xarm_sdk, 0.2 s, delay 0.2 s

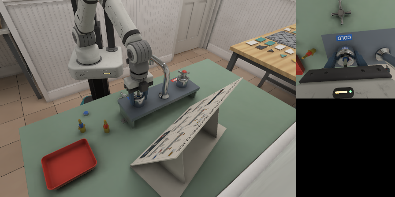R 577 269 919, 0 0 -100, -42 91 0, 56. Camera 1096 201 1414, -72 15 -68, 16 99 5
arm.set_servo_cartesian([577.3, 268.7, 919.4, -179.9, 0.1, -155.2])
arm.set_gripper_position(430)

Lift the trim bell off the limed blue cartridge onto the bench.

arm.set_servo_cartesian([576.7, 268.7, 933.3, -179.8, 0.2, -155.2])
arm.set_gripper_position(405)
